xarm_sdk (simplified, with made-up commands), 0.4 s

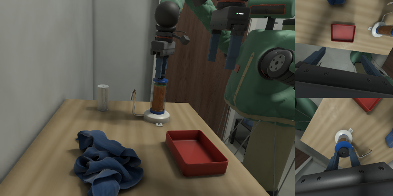R 634 327 184, 1 0 -100, 51 86 0, 31. L 516 563 280, 0 0 -100, 0 -100 0, 110. Base. Camera 728 1069 339, -7 -94 -32, -100 4 8
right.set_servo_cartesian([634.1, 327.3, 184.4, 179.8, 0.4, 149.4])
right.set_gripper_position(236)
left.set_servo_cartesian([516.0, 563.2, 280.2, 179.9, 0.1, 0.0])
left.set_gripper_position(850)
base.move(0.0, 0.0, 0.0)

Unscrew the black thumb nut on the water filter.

right.set_servo_cartesian([631.8, 328.0, 183.7, 180.1, 0.1, 199.1])
right.set_gripper_position(5)
left.set_servo_cartesian([515.6, 563.4, 280.1, 180.0, 0.0, 0.0])
base.move(0.1, 0.1, 0.0)
